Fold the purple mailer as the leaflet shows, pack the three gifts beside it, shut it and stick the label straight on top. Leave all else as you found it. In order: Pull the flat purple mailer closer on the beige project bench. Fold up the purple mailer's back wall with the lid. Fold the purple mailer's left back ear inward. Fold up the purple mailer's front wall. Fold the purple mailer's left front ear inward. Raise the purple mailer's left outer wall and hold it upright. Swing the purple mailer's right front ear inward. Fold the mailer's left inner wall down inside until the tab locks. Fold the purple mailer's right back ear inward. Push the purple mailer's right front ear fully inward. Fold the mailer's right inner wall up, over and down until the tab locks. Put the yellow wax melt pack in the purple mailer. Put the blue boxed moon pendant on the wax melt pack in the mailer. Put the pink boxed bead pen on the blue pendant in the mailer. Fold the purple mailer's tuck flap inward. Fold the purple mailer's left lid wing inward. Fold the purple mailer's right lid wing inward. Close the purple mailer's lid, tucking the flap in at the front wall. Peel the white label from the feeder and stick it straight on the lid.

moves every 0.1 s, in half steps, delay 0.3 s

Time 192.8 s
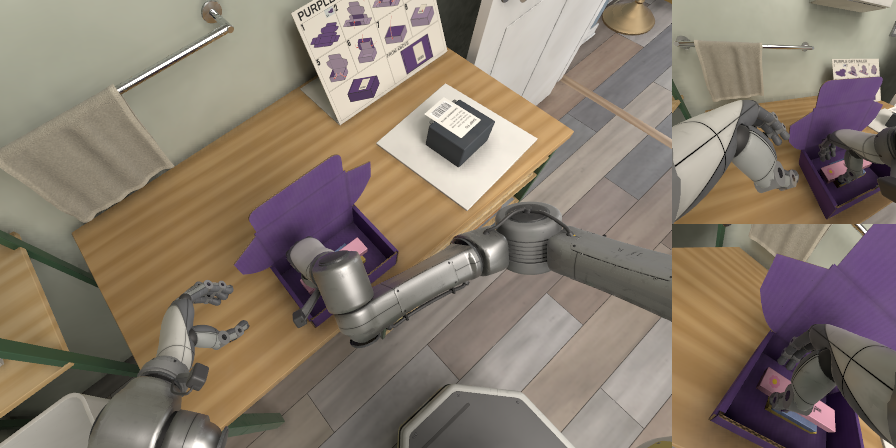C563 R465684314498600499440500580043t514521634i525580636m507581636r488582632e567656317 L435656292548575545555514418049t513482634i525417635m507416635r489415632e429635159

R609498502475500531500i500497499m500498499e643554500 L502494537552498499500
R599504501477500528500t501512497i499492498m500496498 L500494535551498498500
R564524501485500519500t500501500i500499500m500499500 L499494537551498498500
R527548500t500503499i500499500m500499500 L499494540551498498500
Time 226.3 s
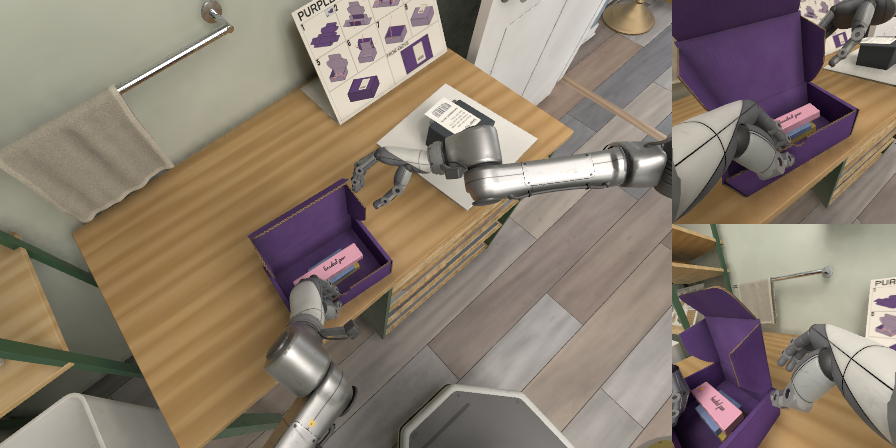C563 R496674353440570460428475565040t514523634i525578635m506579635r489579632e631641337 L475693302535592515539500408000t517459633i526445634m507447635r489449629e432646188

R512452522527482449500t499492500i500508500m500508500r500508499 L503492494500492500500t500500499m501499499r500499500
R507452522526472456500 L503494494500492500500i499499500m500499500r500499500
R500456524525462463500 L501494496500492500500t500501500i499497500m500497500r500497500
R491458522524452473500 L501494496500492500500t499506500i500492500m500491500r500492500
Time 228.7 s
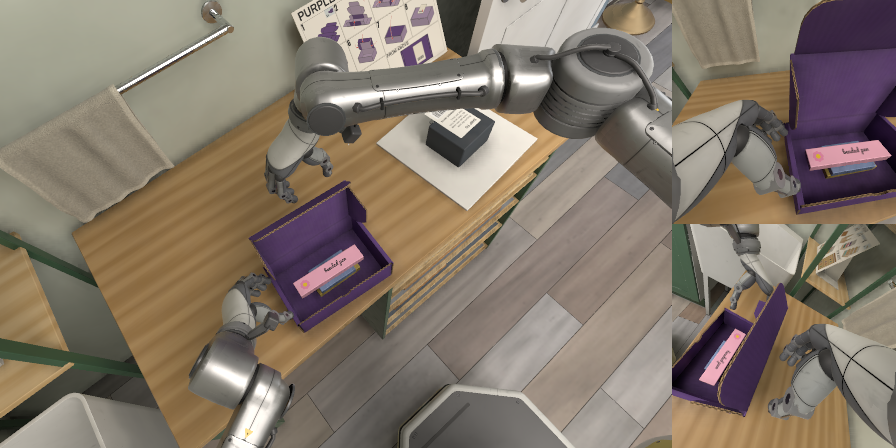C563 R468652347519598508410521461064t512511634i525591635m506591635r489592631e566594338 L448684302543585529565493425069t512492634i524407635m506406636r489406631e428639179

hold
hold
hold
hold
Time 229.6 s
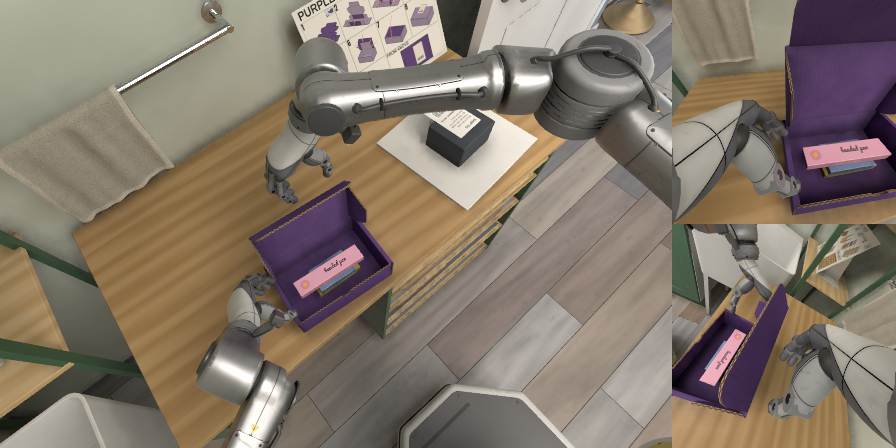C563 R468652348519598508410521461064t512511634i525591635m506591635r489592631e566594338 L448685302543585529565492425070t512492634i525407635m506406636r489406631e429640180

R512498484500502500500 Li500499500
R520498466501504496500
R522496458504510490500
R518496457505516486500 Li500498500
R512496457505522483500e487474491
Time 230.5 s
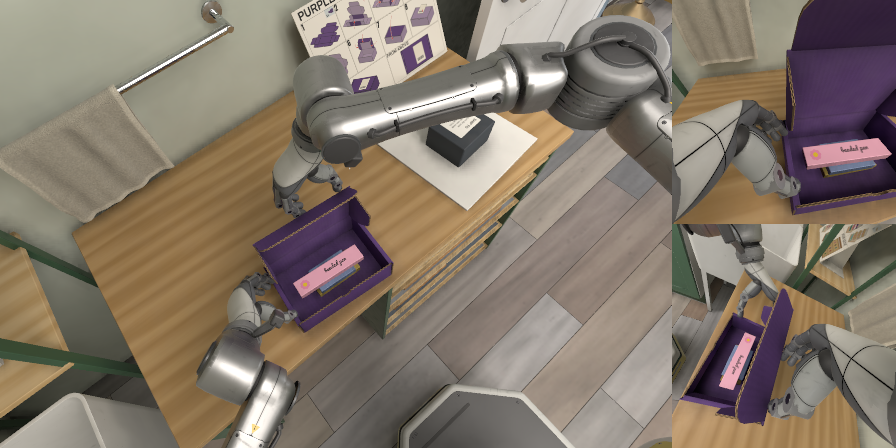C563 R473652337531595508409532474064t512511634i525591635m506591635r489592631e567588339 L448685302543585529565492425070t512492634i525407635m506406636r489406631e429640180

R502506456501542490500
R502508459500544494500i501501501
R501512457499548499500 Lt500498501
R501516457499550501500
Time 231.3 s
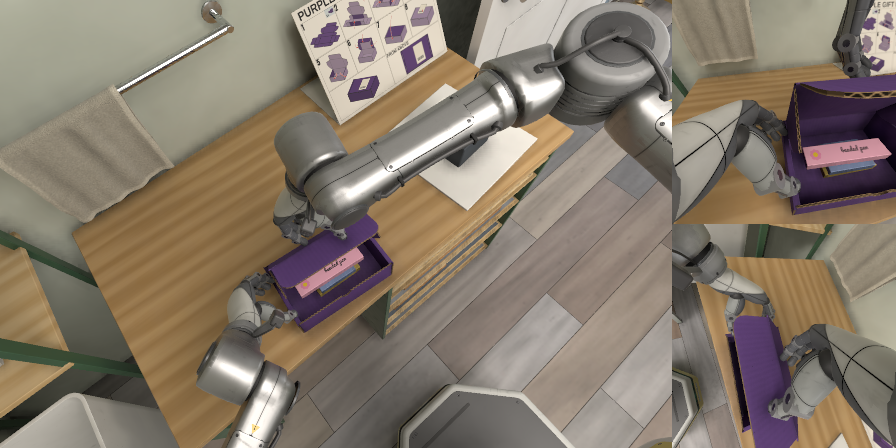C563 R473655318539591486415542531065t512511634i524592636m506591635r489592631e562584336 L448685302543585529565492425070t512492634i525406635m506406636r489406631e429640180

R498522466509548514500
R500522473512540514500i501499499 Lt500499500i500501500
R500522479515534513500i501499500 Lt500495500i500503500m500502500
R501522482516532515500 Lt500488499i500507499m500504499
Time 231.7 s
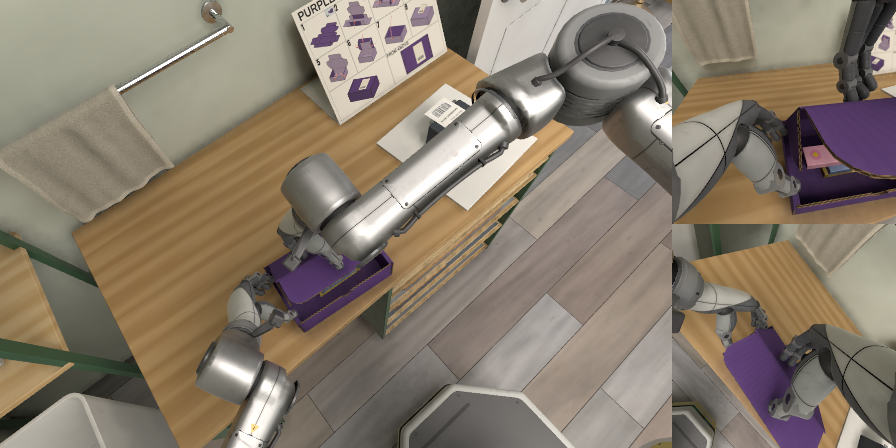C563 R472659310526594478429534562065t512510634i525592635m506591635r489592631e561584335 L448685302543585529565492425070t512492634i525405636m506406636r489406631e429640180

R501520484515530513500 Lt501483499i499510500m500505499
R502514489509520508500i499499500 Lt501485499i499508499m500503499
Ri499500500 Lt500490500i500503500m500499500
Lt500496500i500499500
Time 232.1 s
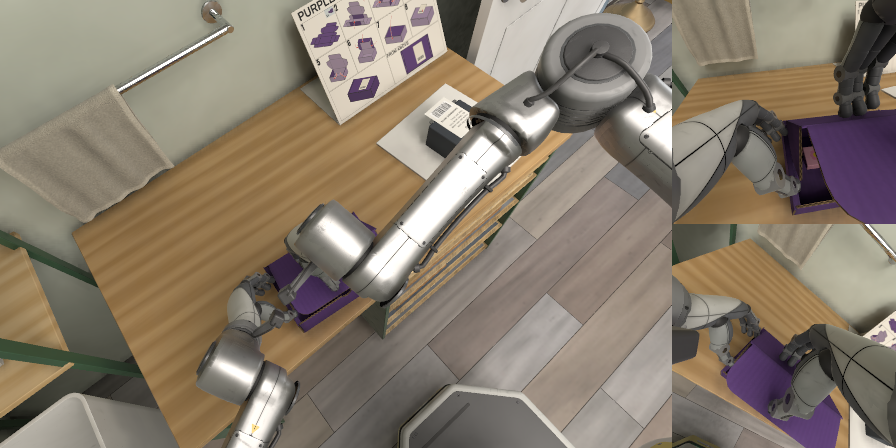C563 R471663306511598484445520581065t512510634i526591635m506591635r489592631e557587333 L448685302543585529565492425067t512491634i525408635m506409635r489406631e429640180

Lt500498500i500496500
Rt500501501 Lt499500500i500495500m500498500
R503508500513500509500
R506518500528500523500 Lt500501500i500496500
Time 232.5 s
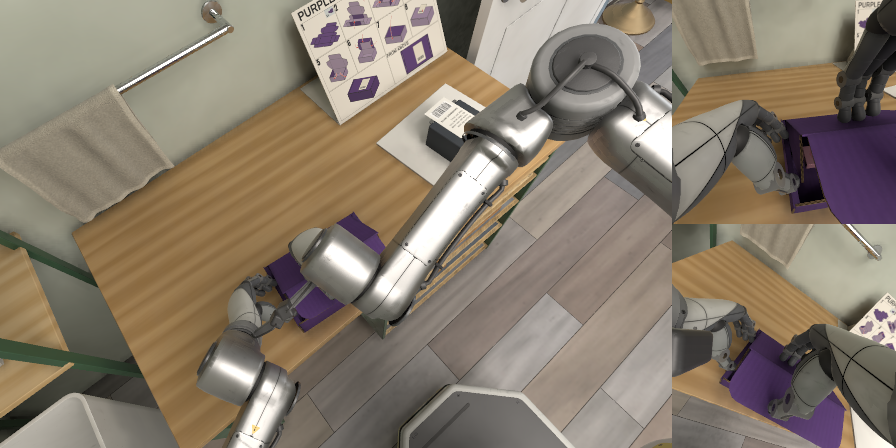C563 R471665305508599486449516585065t512510634i525591635m506592635r489592631e556587332 L449685302543585529565492425060t512488634i524413635m506409635r489406631e429640180

R506528500535500529500
R502534504533500530500t500502500e490540496 Lt500501500
R498534509527500524500e488536495 Lm500499500
R495532514519500517500t501504499e490532496
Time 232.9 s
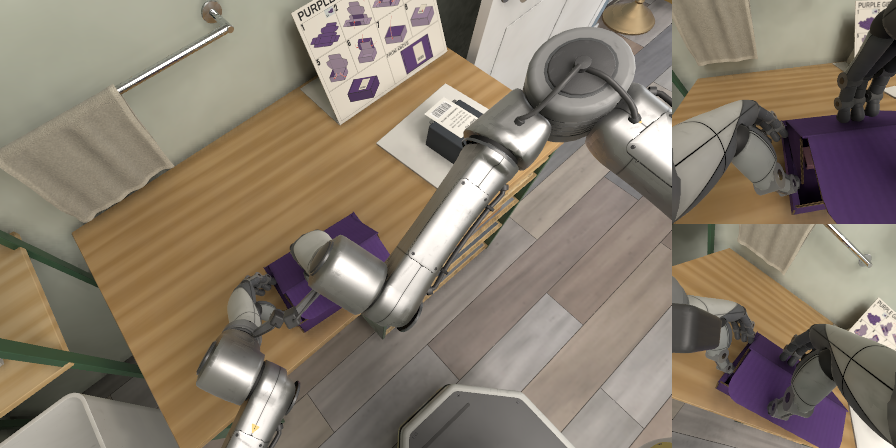C563 R471667305499600498448501586065t512509635i525591635m506591635r489592631e556591332 L449685302543585529565492425064t512489634i525410635m506408635r489406631e429640180

R492532517512500511500 Lt500502500
R491532519t501506500
R495532514506500505500t501506500
R502530504509500508500t501506500
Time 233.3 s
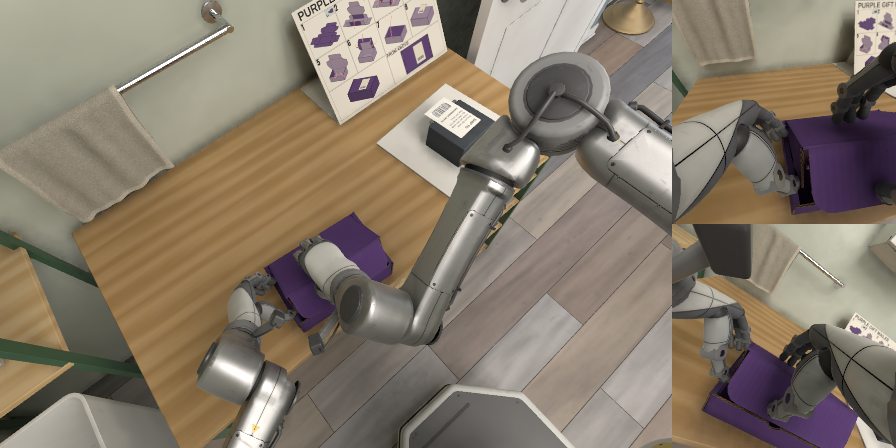C563 R469673308484598515450479584067t512508634i525591635m506591635r489592631e554597331 L449685302543585529565493425065t512489633i525409635m506407635r489406631e429640180

R506526497509500508500t501507500
R508526491507500507500
R507520493
R504512498501498501500m500497500
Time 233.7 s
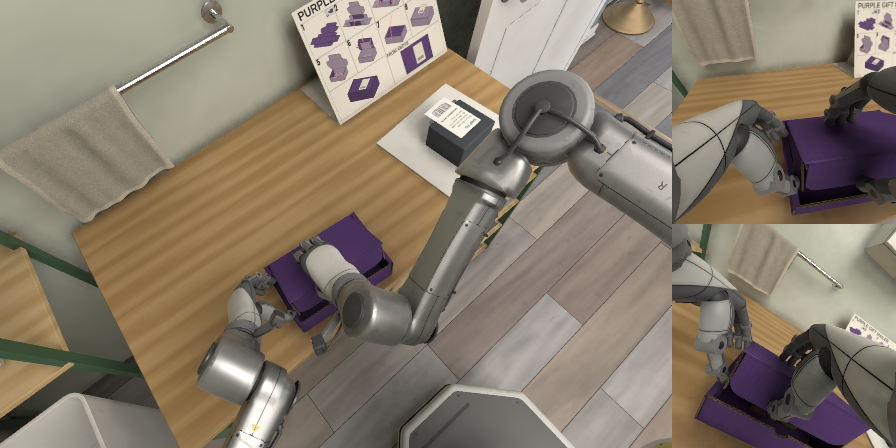C563 R468679309480596519451474583066t512509634i525591635m506592635r489592631e553603331 L449685302543585529565493425065t512489633i525409635m506407635r489406631e429640180

hold
Rt501507501m500495501
R501504501
R500502503491502489500t501506501m500498501e496486499 L497494494i500498501m500499501
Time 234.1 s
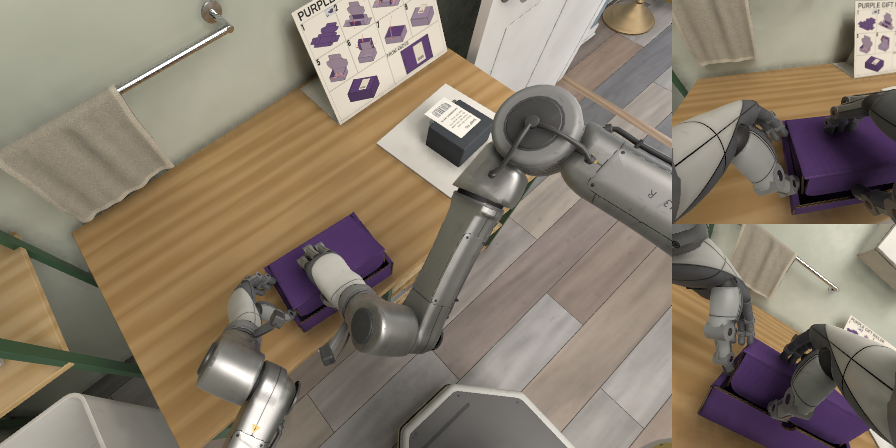C563 R469681308478595522451469581067t512509634i525592635m506594635r489592631e553605330 L449685302543585529565493425065t512489633i525409635m506407635r489406631e429640180

R500498503480502477500t501507500i499496501m500498500r500496500 L490474488t499504501i500496501m500497501r500498500e488474489
R497496503470502467500t501509499i499495500 L469450472t499505500i500496500m500497500r500497500
R500494503463500466500t501509499 L447436452500502503500i500497500m500497500
R501502501465500471500t500509499 L444444449498518509500
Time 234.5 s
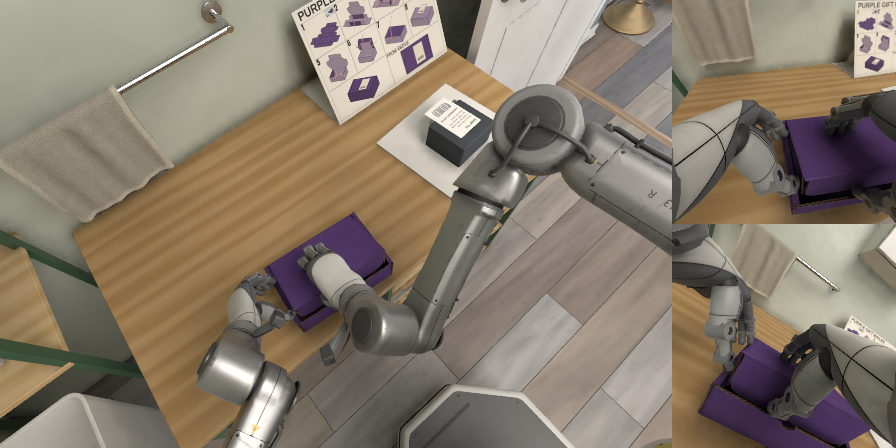C563 R469682308482596519450474583067t512510635i525591635m506594635r489592631e552602330 L448685302543586529565492425068t512490633i525407636m506406635r489406631e428639179

R503512500471500476500t501510500i500495500m500496500 L459450465497538519500t500501500i500499500r500499500
R504520498479500484500t501511499i500493500 L475464483495548523500
R506524497t501513499m500494500r500499500 L487474491496552526500
R504500498t499504500i500497500m500499500r500501501 L494478495494552527500
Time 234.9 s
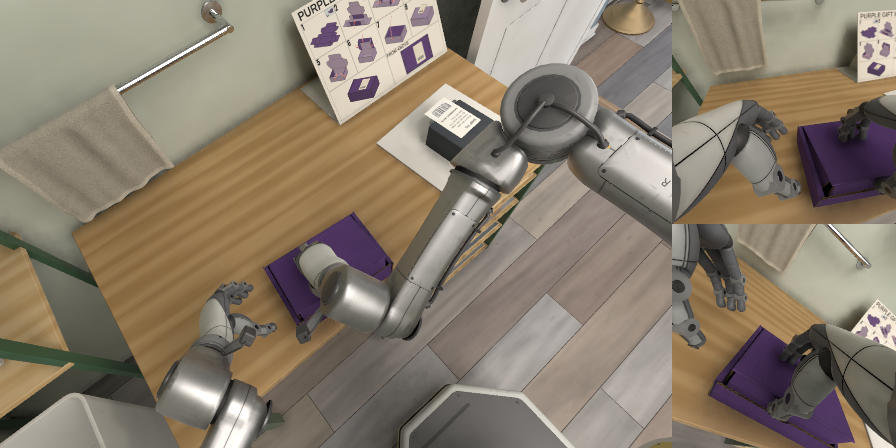C563 R469681307502600498448503586068t512509634i524592635m506596635r489588631e553598331 L438673293542587525559495420076t511495633i525403636m506403635r489403631e423622170

R504470498t500498500r500499500e500474500 L498478496494552527500
R513446506499500499500t500500501i500497500m500496500r500496500 L501480496494552527500
R528442517497498497500t501504500i500494500m500493500r500492500 L503484497496554526500
R550448537493498496500t501508500i500491500m500490500r500490500 L504486498496554526500
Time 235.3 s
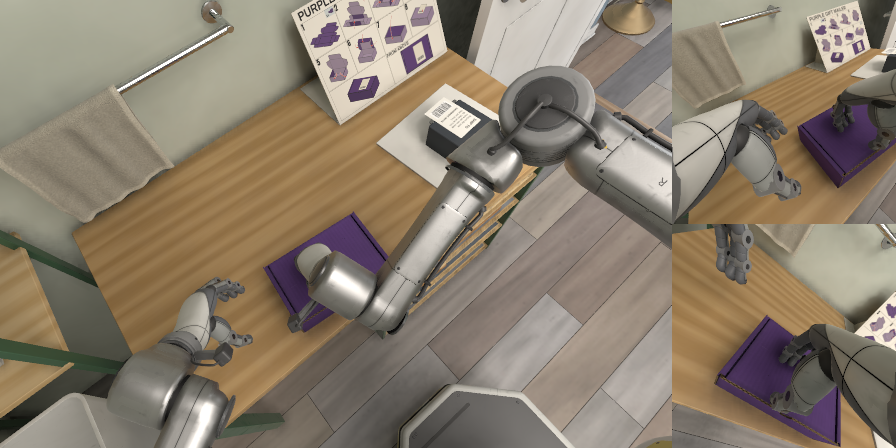C563 R470683307507599491449511585052t514520634i525586635m506591635r489588631e553597331 L434669291531595509527500404076t511495634i525403636m506403635r489402631e421610174

R572460555491496495500t501503500i500490500m500489500r500494500 L506486500494552527500
R585466564490496493500t500502500i500495500m500489500r499495500e590468544 L506486500494552527500
R588468564490496493500t500502500i500497500m500495500r499496500e592468538 L504486498493552526500
R585468564490496493500i500499500m500496500r500497500e595468532 L503488497497538519500
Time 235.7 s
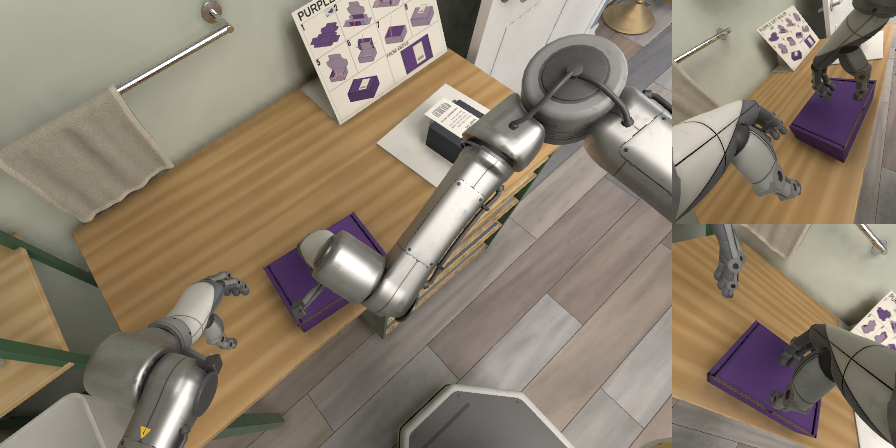C563 R476672312509599488448515584040t514524634i525579635m506583635r489579631e564589337 L433666289514599497489499401076t511495634i525403636m506403635r489402631e420605179

R585468564490496493500t500501500m501500500e599472528 L501492499498516509500
R587468565490496493500t500508498i500494499m500497499e597472521 L503498497
R587468562490496493500t500501500i500499500m500499500e593472514
R587468562488494492500t500504500i500498500m500499500e590474508 L503500500500500500500
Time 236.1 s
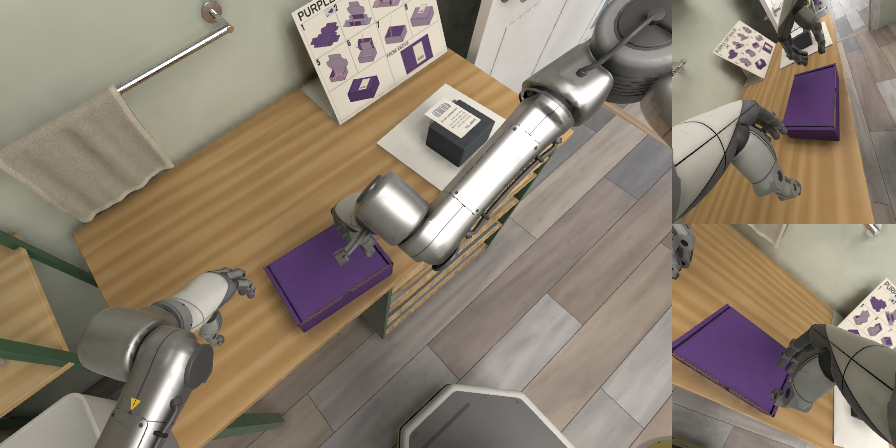C563 R494666325514597482446523581032t515526634i525574635m506575635r489575631e585582344 L433664289497600493460492409076t511495634i525403636m506403635r489402631e420603183

R585468564490494493500t499497501i500503501m500501501e587476503 L503498500
R560476547493496496500
R529488518
R506496503t500499500
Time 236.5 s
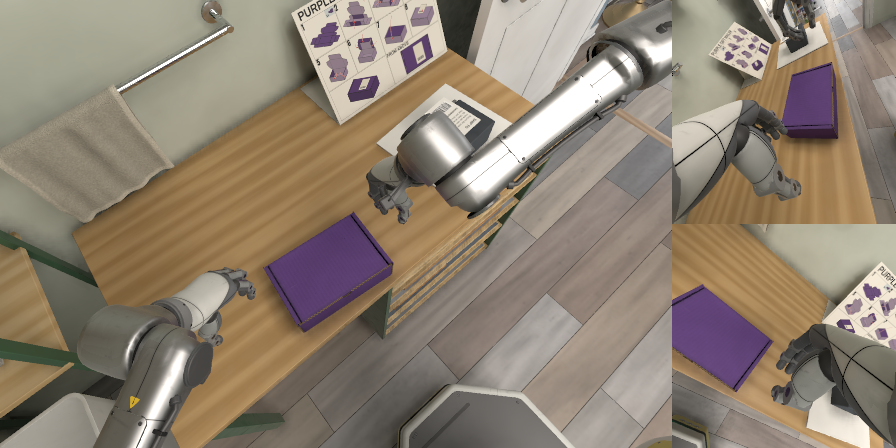C563 R512659338519595475444532577027t515530634i525572635m506574635r489575631e605576346 L433664289496600492460491409076t511495634i525403636m506403635r489402631e420603184

hold
hold
hold
hold
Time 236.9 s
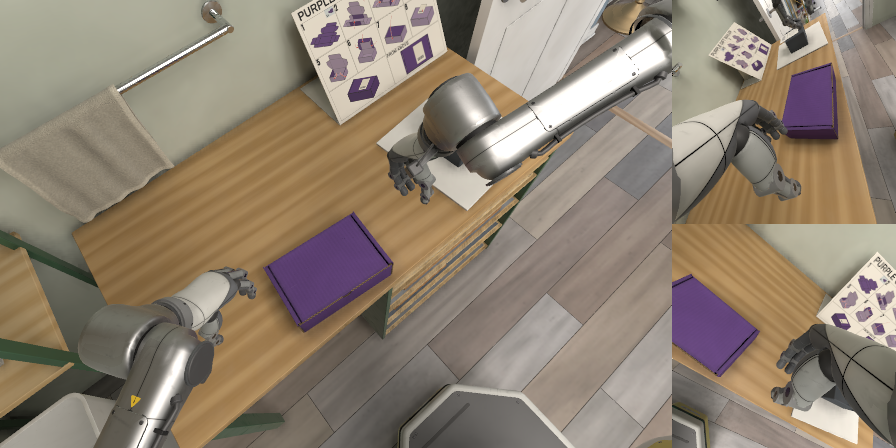C563 R518657342520594473444534575030t515527634i525574636m506574636r489575631e609575346 L433664289496600492460491409076t511495634i525403636m506403635r489402631e420603184

L506498500
hold
hold
hold
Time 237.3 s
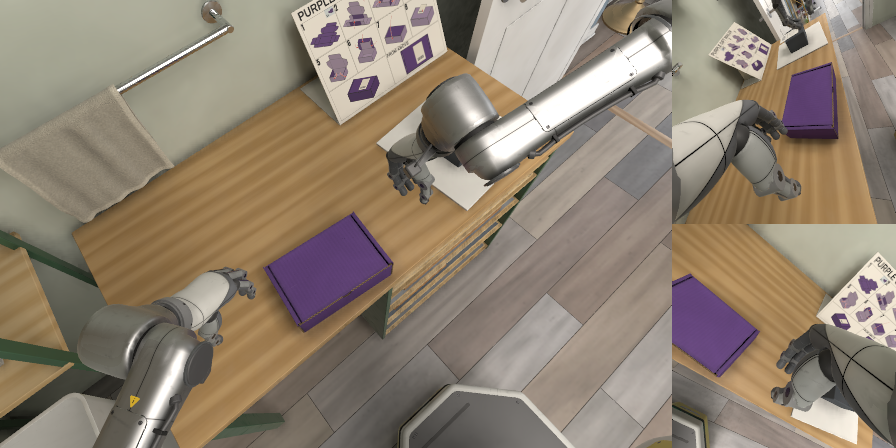C563 R518657342520594473444534575030t515527634i525574636m506574636r489575631e609575346 L433664289496600492460491409076t511495634i525403636m506403635r489402631e420603184

B501500500
B508499500
B520498501
B531497501
B540496501
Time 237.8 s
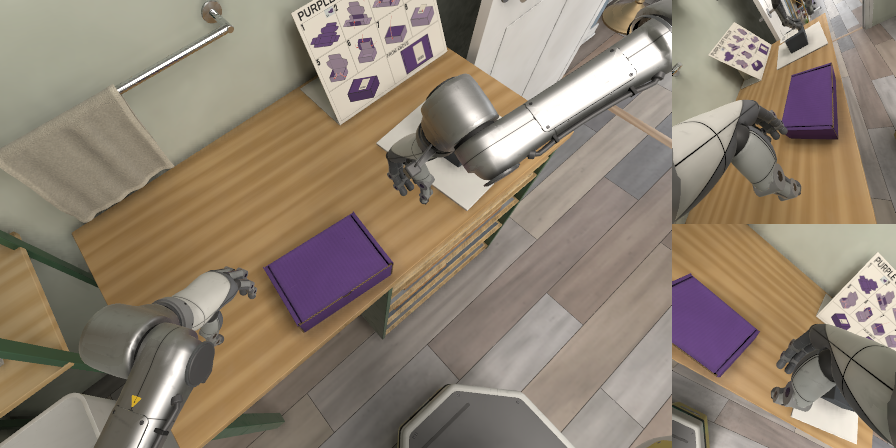C563 R518657342520594473444534576030t515527634i525574636m506574636r489575631e608575347 L433664289496600492460491409076t511495634i525403636m506403635r489402631e419603185

L499502504 B544495500
B544495501
Rm500499500 B539496501
B532497501
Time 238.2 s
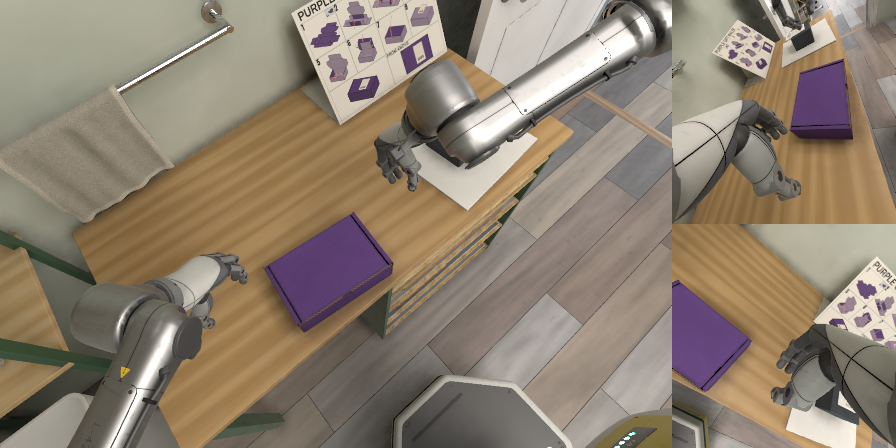C563 R510657354520594473444534575030t515527634i525574636m506574636r489575631e600575360 L426664301497600492460491409076t511495634i525403636m506403635r489402631e412603198

B521498500
hold
hold
hold
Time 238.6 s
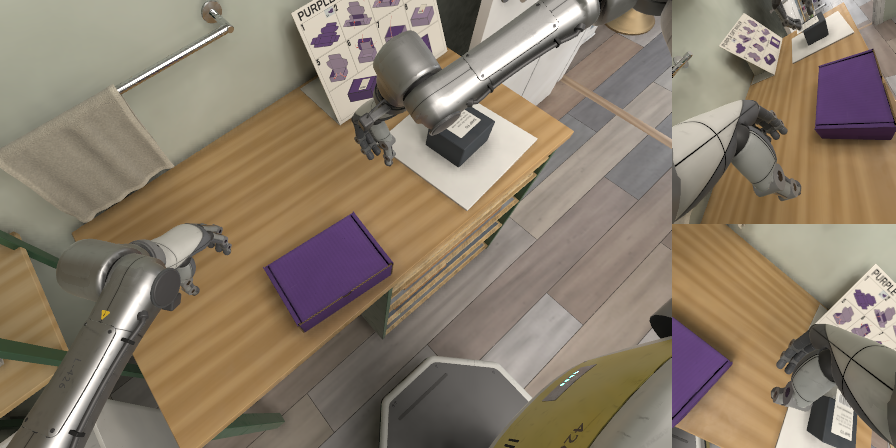C563 R502657367520594473444534575030t515527634i525574636m506574636r489575631e593575372 L418664314497600492461491409076t511495634i525403636m506403635r489402631e404603208

hold
hold
hold
hold
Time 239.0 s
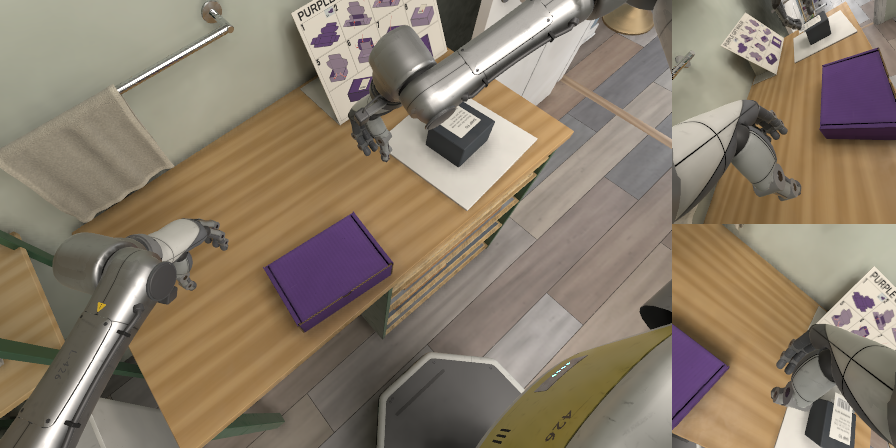C563 R502656367520594473443533575030t515527634i525574636m506573636r489575631e593575372 L418663314496600492461491409076t511495634i525403636m506403635r489402631e404603208

hold
R509496502499500499500
R531496534493498493500
R557494571485496487500
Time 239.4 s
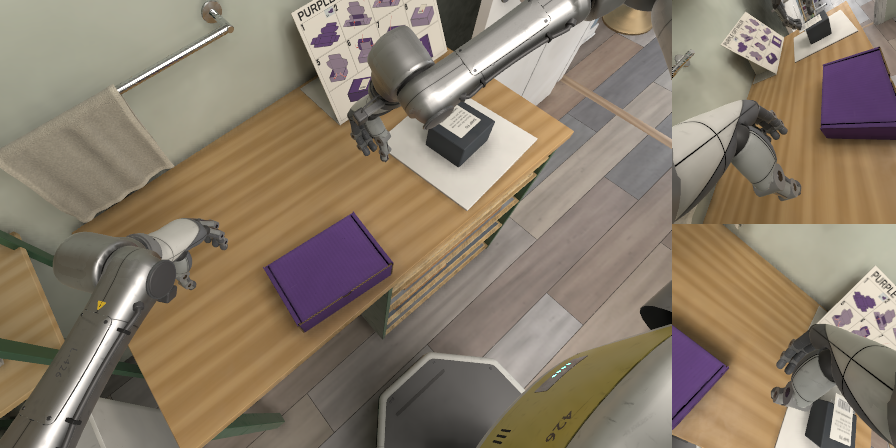C563 R501657368520594473444534575030t515527634i525574636m506573636r489575631e593575372 L417664315497600492461491409076t511495634i525403636m506403635r489402631e404603209

R574494591479494484500
R577492594478494483500
R575492593479494481500e508502500
R572492590481494483500
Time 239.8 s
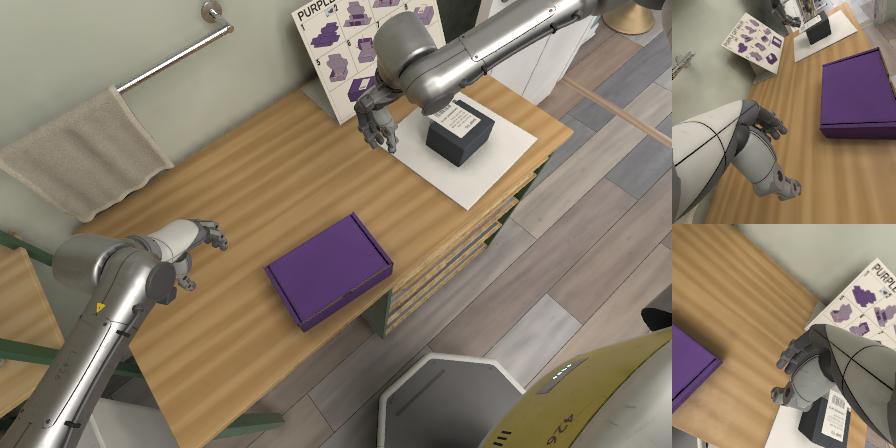C563 R509656376527590466445543571030t515527634i525574636m506573636r489575631e599575371 L417664314497600492461491409076t511495634i525403636m506403635r489402631e404603209

R569494590481494483500
R567500590482494484500
R554516589487494485500
R540532587491496489500
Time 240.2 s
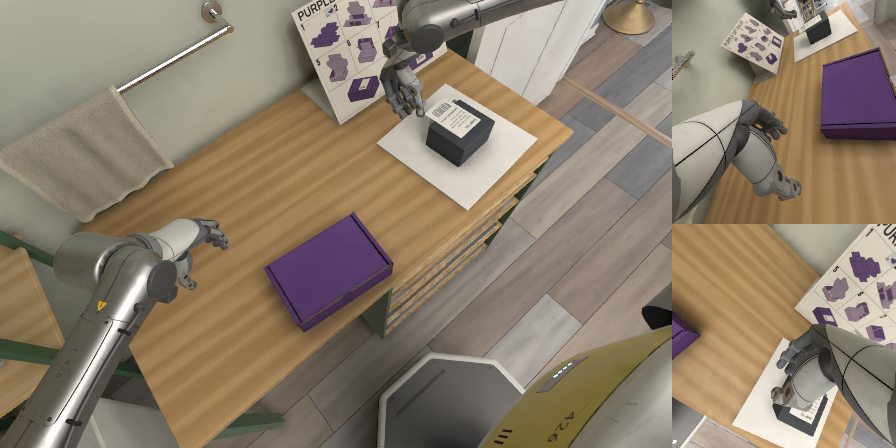C563 R525655395538580454448560561030t515527634i525574636m506573636r489575631e600576372 L417664314496600492461491409076t511495634i525403636m506403635r489402631e404603209

R521544581495498493500
R508554575
R501560571501498499500
R499556564
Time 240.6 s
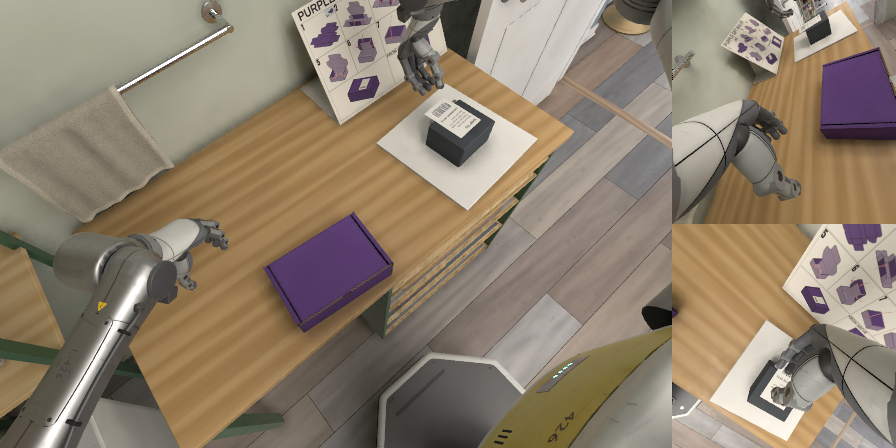C563 R536659414546571447452570553030t515527634i525574636m506573636r489575631e591585374 L417664314496600492461491409076t511495634i525403636m506403635r489402631e404603209

R498536538
R499514513
R501500499
hold
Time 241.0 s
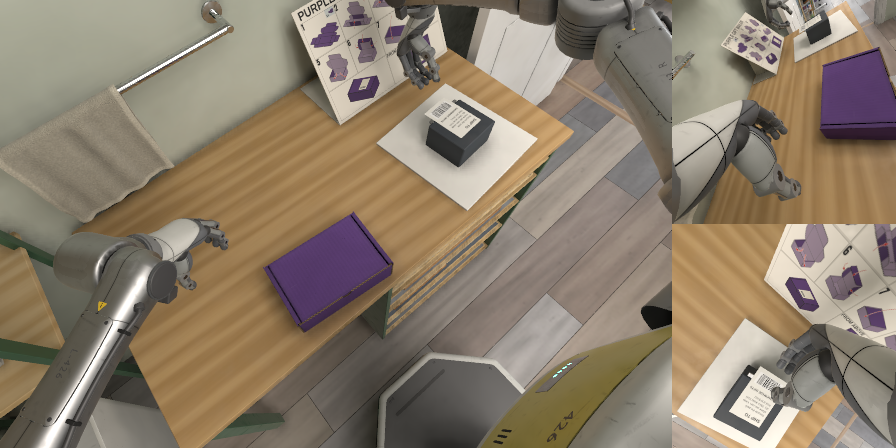C563 R536670428547570446452571552030t515527634i525574636m506573636r489575631e575598373 L417664314496600492461491409076t511495634i525403636m506403635r489402631e404603208

hold
L500500500
R500500494
R500498492
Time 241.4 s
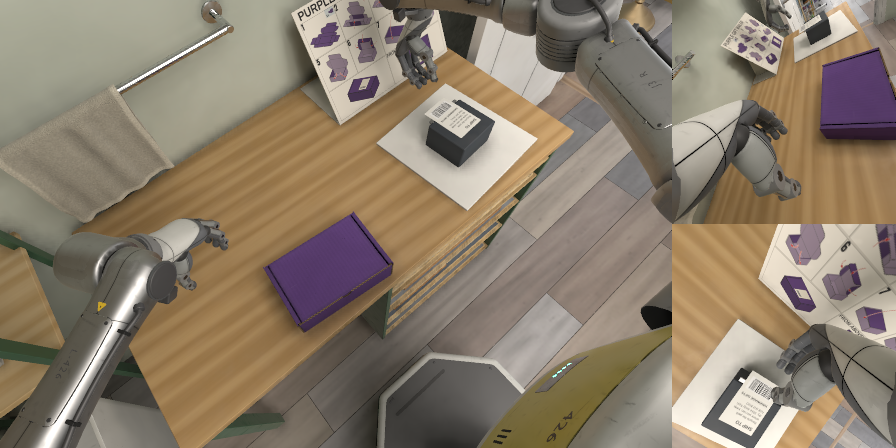C563 R536671429547571447452571552030t515527634i525574636m506573636r489575631e575598373 L418664314496600492461491409076t511495634i525403636m506403635r489402631e404603208

hold
hold
hold
hold
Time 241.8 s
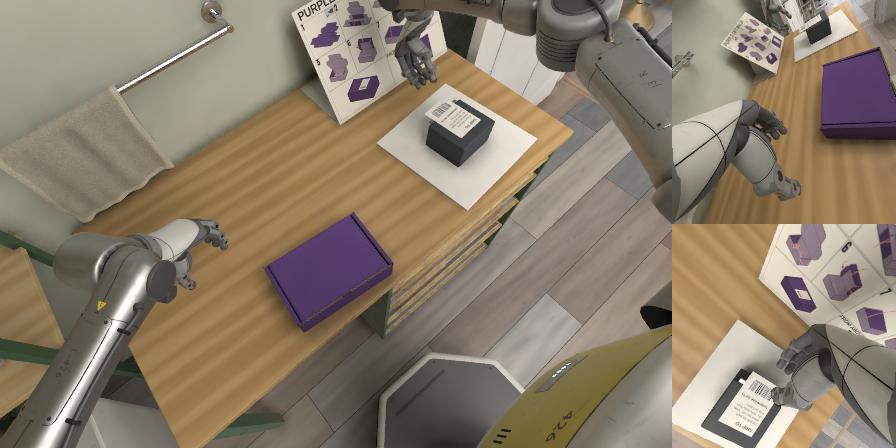C563 R535671428547571448452571552030t515527634i525574636m506573636r489575631e575598373 L417664314496600492461491409076t511495634i525403636m506403635r489402631e404603209

R505520494e484512497
R509540490
R513544485
R515536484
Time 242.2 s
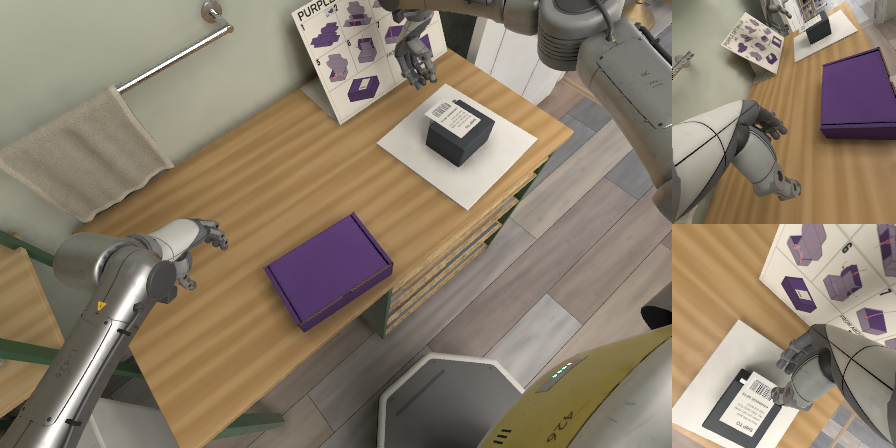C563 R536673428547571447452571552030t515527634i525574636m506573636r489575631e575598373 L417664314496600492461491409076t511495634i525403636m506403635r489402631e404603209

R516526482
R517520481
R517516481
R517514481
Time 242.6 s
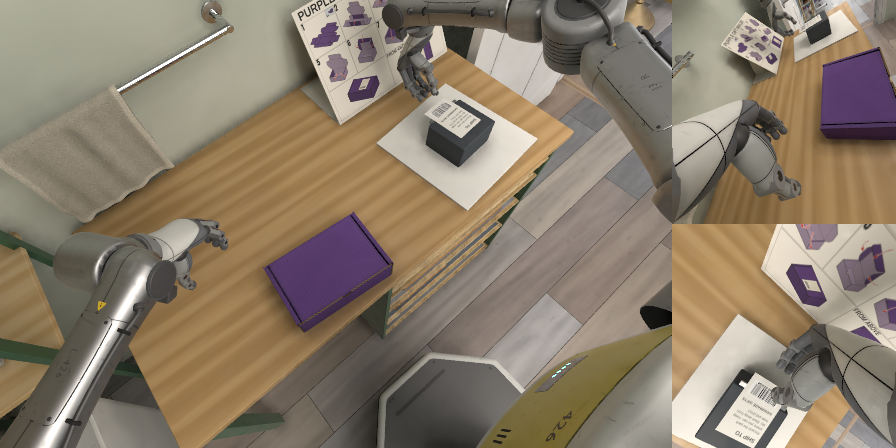C563 R538681426547571448452571552030t515527634i525574636m506573636r489575631e579600373 L417664314496600492461491409076t511495634i525403636m506403635r489402631e404603209

R516512482
R516510482
R511506488500500500500
hold
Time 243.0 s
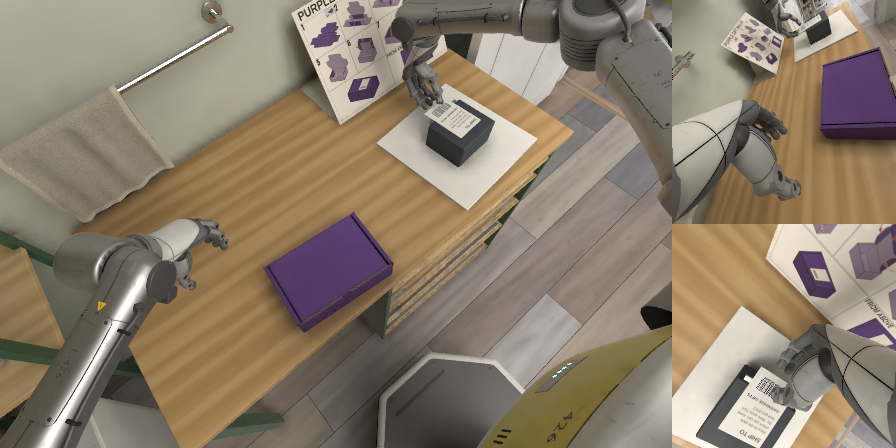C563 R541684422547571448452571552030t515527634i525574636m506573636r489575631e586600374 L417664314496600492461491409076t511495634i525403636m506403635r489402631e404603209

R501498496
Rt500503501i500495500m500496500r500497500
Rt501504501i500494500m500494500r500495500
Rt501505500i500493500m500494500
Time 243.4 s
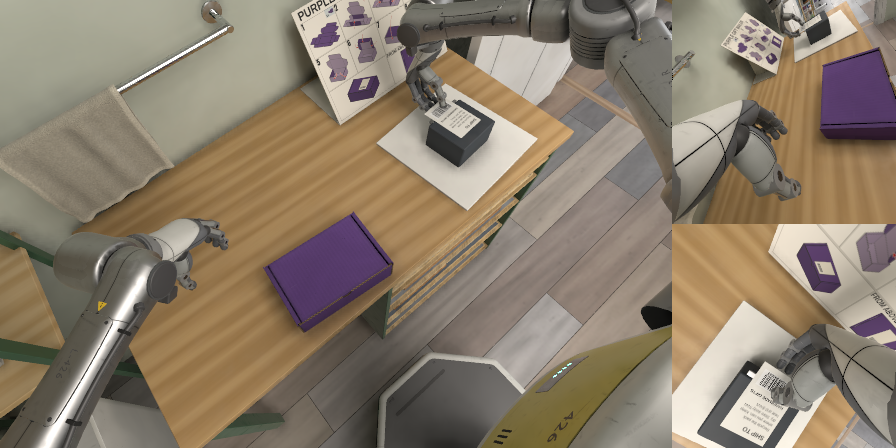C563 R542685421547571448452571552030t515527634i525574636m506573636r489575631e588600374 L417664314496600492461491409076t511495634i525403636m506403635r489402631e404603209

Rt501506500i500493500m500494500r500495500
Rt501506500i500493500m500494500r500495500
Rt501505500i500493500m500494500r500495500
Rt501506500i500493500m500494500r500495500
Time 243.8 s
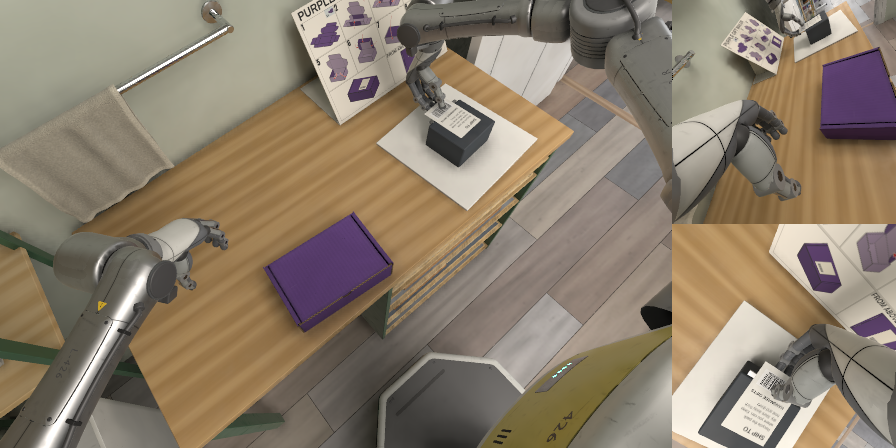C563 R543685421547571448452571552017t516533635i525566636m506566636r489569631e588600374 L417664314496600492461491409076t511495634i525403636m506403635r489402631e404603209

Rt501506500i500493500m500494500r500495500
Rt501505500i500495499m500494500r500495500
Rt500504498i499495498m500499499r500494500
Rt501511496i498493497m500499498r500492500
